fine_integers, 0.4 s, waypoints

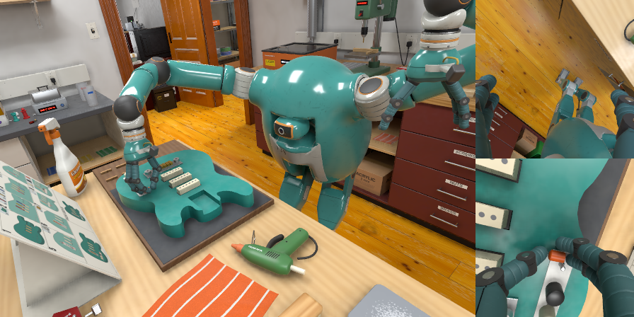R 582 -244 941, 13 15 -98, 99 8 14, 15, tips 0 -17 145, 12 9 145, -12 20 147. L 287 380 1133, 0 1 -100, 50 -87 0, 126, tips 0 75 145, 12 -74 147, -12 -74 147. Base. Camera 959 438 1397, -67 -57 -48, -60 79 -11
58174,-24415,94117,-21037,-23017,-3068,1486,0,-1725,14475,1152,900,14495,-1152,2043,14662,28714,37967,113338,-30301,-8084,-28,12610,0,7514,14545,1151,-7404,14655,-1151,-7405,14655,0,0,0

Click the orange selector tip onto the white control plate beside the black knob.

58162,-24412,94065,-21029,-23012,-3063,2936,0,-2644,14555,1152,2012,14668,-1152,2074,14660,28719,37943,113332,-30300,-8084,-31,12610,0,7514,14545,1151,-7404,14655,-1152,-7405,14655,-7,4,0
